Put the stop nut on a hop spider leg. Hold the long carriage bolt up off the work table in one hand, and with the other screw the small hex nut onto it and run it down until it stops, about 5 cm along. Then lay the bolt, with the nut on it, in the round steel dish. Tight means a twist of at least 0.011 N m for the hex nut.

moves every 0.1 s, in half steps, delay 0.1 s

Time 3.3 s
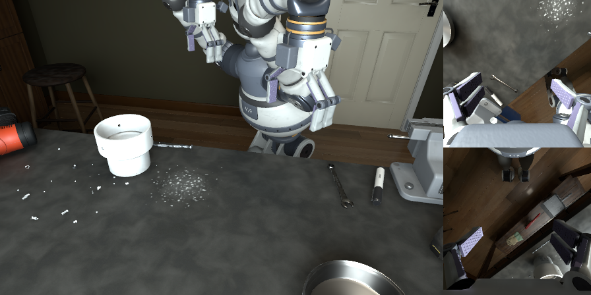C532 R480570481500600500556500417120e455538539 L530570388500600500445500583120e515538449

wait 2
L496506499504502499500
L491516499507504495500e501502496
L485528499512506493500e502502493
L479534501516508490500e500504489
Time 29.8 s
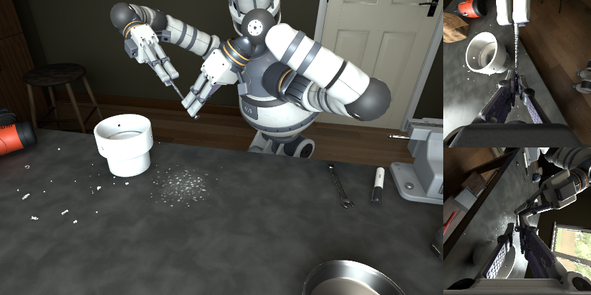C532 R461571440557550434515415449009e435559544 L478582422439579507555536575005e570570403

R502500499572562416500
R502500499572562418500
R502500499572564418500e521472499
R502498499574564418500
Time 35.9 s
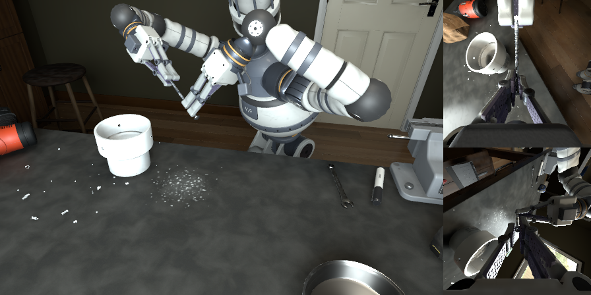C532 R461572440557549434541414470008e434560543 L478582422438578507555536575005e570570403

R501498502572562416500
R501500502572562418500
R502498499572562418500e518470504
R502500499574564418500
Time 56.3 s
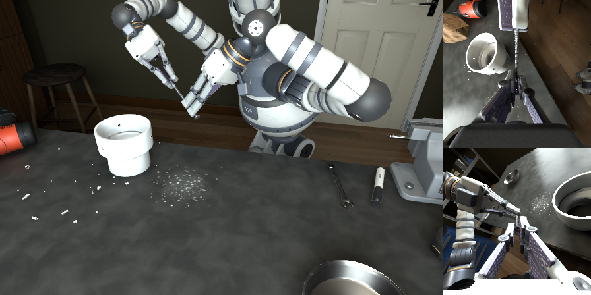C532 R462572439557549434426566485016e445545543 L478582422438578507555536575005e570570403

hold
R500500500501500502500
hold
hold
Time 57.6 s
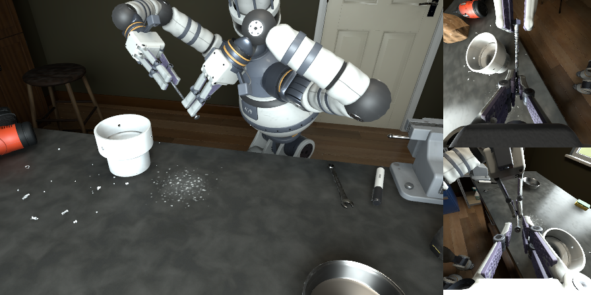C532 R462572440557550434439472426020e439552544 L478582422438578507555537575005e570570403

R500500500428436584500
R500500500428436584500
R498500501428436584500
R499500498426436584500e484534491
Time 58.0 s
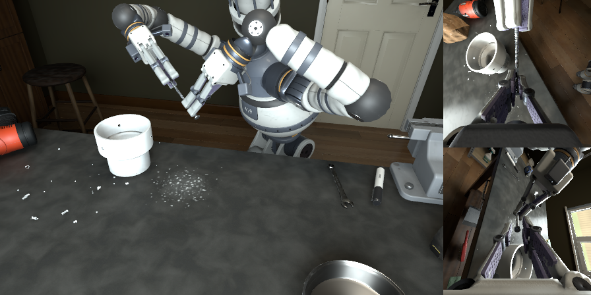C532 R462572440557550434504419442020e436558543 L478582422438578507555537575005e570570403

R499500498428436582500
R499502498428436584500
R499500498428438584500
R502500499428438584500e490530491
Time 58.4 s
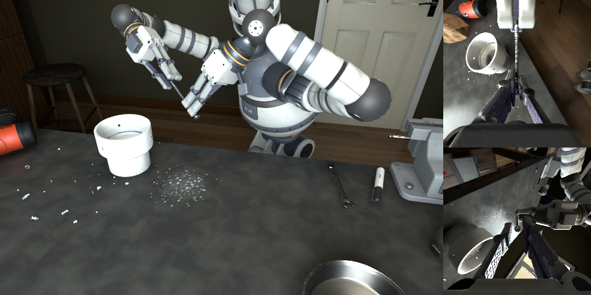C532 R461572439557550434572431510020e432565541 L478582422438578507555537575005e571570403

R500500500428436584500
R500500500428436584500
R499498498428436582500
R502498499428436584500e495528487
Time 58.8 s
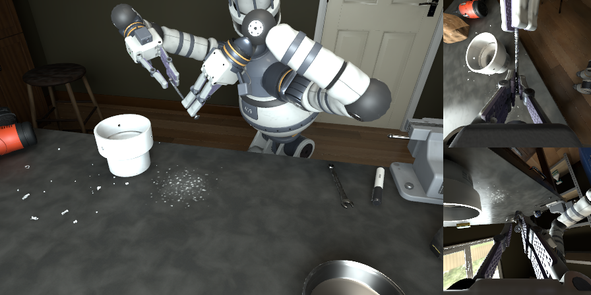C532 R461572439557550434577497564020e431571539 L478582422438578507555537575005e571570403

R500500500428438584500
R502500499428438584500
R502500499428436584500
R502498499428436584500e500524483
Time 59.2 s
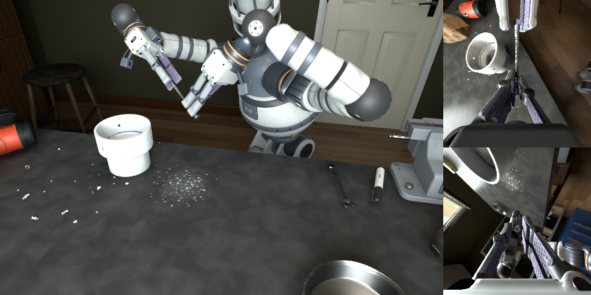C532 R462572439556550434525566571020e431575536 L478582422438578507555537575005e571570403

R500500500428438582500
R501500502428436584480
R501500502428436584500
R502500499438444574500e503518486
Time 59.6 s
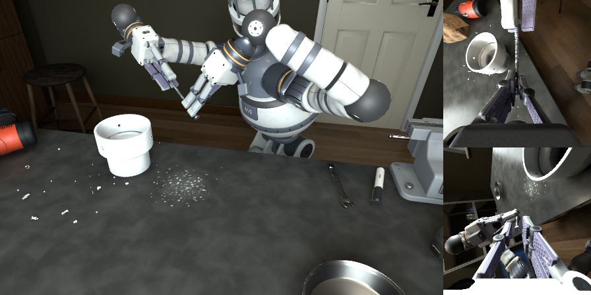C532 R462571439557550434455585526020e430580534 L478582422438578507555537575005e570570403

R500502500483486519500
R500500500535532457500
R500502500565558423500
R499500498572562416500e500480511
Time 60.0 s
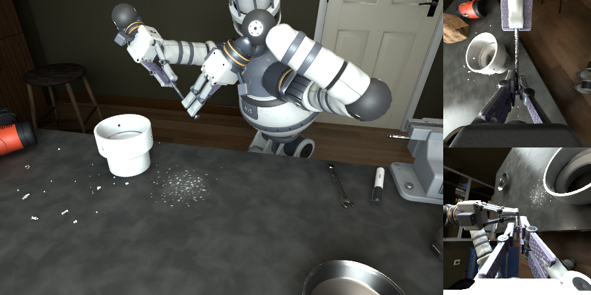C532 R462572439557550434446583516009e430580534 L478582422438578507555536575005e571570403

R499500498572562418500
R499500498574564416500e501484508
R500500500574564416500
R500500500574564416500
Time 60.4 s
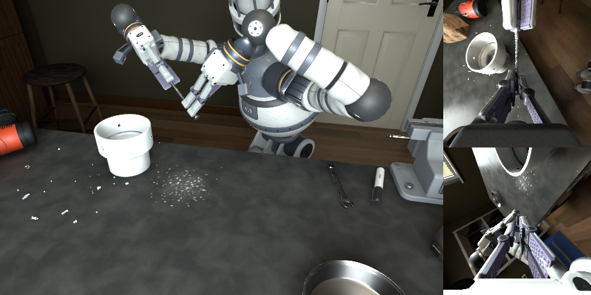C532 R462572439557550435513573567008e430576536 L478582422438578507555536575005e571570403

R500500500572564416500
R500500500572564418500
R500502500574564416500e504476511
R500502500574564416500
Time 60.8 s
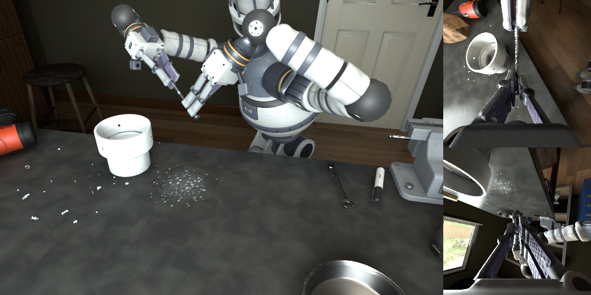C532 R462572439557550434576500565008e431570539 L478582422438578507555537575005e571570403

R500502500574564416500
R501500502572562418500e507476508
R501500502572562416500
R500500500572564416500
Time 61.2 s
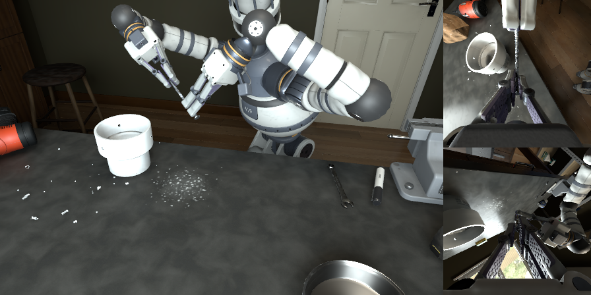C532 R462572439557550434573433512008e432565541 L478582422438578507555536575005e571570403

R500500500574564416500
R502500499574564418500
R503500501572564416500
R503500501572564416500e513472506
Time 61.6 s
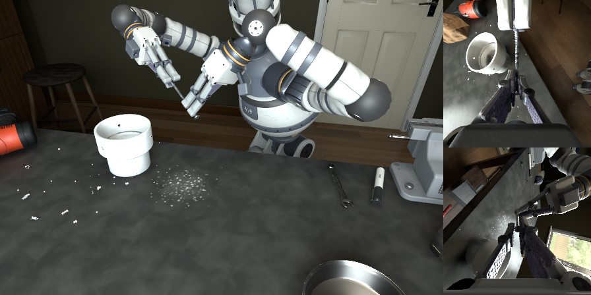C532 R462572439557550435525414456008e435560542 L478582422438578507555536575005e571570403

R500498500574564416500
R500500500574562416500
R502500499572564416500
R502498499572564418500
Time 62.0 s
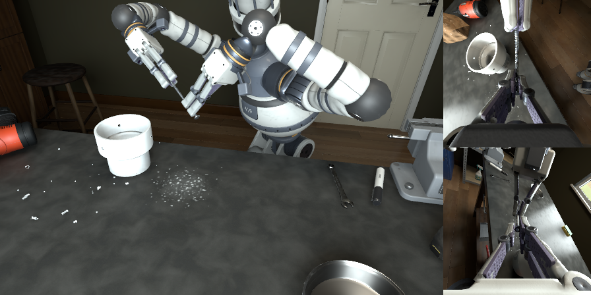C532 R462572439557549435447462425008e439552544 L478582422438578507555536575005e571570403

R500498500572564418500e523470498
R500500500572562418512
R500500500572564416500
R499498498567558422500
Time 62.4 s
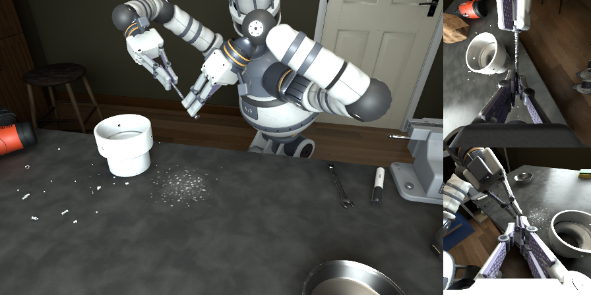C532 R462572439557549434418527449008e442548543 L478582422438578507555536575005e571570403

R502498499544538450500
R500500500518516480500
R500500500
hold
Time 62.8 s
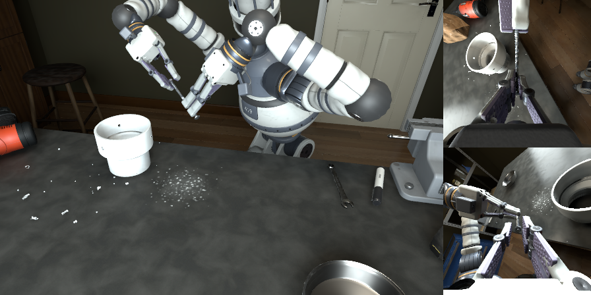C532 R462572439557549434427567487020e446544543 L478582422438578507555537575005e571570403

hold
R500500500500500500500
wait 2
R500502500472476534500e486514503
R501502502445452565500
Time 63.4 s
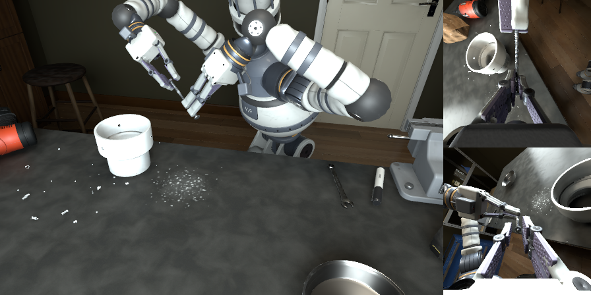C532 R462572439557550434423561480020e445545543 L478582422438578507555537575005e571570403

R499500503430438583500
R498500501426436584500
R500502500426436584500
R500502500428438582500e473534501
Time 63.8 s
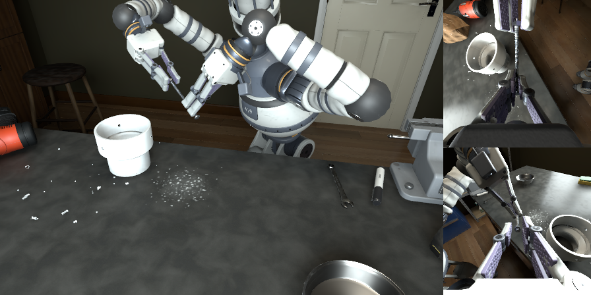C532 R462572439556550434428491431020e440550544 L478582422438578507555537575005e570570403

R500500500428436584500
R500500500428436584500
R498502501428438584500
R498500501428438584500e481534494
